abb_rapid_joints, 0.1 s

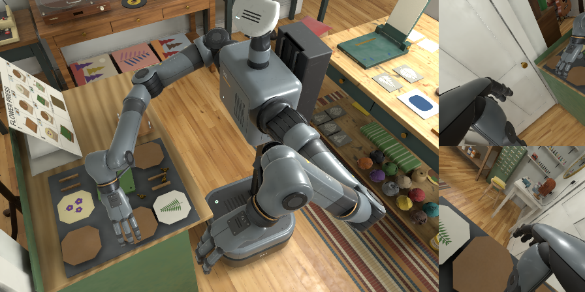R joints 75 15 -64 70 91 -58 -34, 580 179 70, 5 2 -100, -7 100 2, 96, tips 17 -24 117, 30 116 117, 6 120 116, -19 120 113. L joints -27 78 72 122 96 -98 17, 371 480 367, 0 0 -100, -100 0 0, 96, tips 17 13 122, 29 -106 123, 6 -107 125, -18 -107 121. Torso joints 650. Base. Camera 495 723 1046, -25 -57 -78, -92 40 0
T_ROB_R: MoveAbsJ [74.9,15.3,-64.4,69.5,90.6,-58.1,-34.1], vmax, fine, tool0;
T_ROB_R: g_MoveTo 96.0;
T_ROB_R: Set_thumb [16.9,-23.6,116.9];
T_ROB_R: Set_index [30.2,116.3,116.7];
T_ROB_R: Set_middle [5.6,119.6,116.2];
T_ROB_R: Set_ring [-19.3,119.7,113.1];
T_ROB_L: MoveAbsJ [-26.9,78.3,71.6,122.2,95.7,-97.8,17.2], vmax, fine, tool0;
T_ROB_L: g_MoveTo 96.0;
T_ROB_L: Set_thumb [16.9,12.7,121.9];
T_ROB_L: Set_index [29.1,-106.0,123.5];
T_ROB_L: Set_middle [5.6,-106.9,124.6];
T_ROB_L: Set_ring [-18.0,-107.0,121.0];
Set_torso [649.5];
Set_base [0.0,0.0,0.0];

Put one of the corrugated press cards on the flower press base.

T_ROB_R: MoveAbsJ [73.8,16.2,-65.1,71.7,89.6,-57.2,-33.0], vmax, fine, tool0;
T_ROB_R: Set_thumb [16.9,-25.6,115.9];
T_ROB_R: Set_index [30.2,118.3,115.6];
T_ROB_R: Set_middle [5.6,119.9,117.2];
T_ROB_R: Set_ring [-19.6,119.6,113.2];
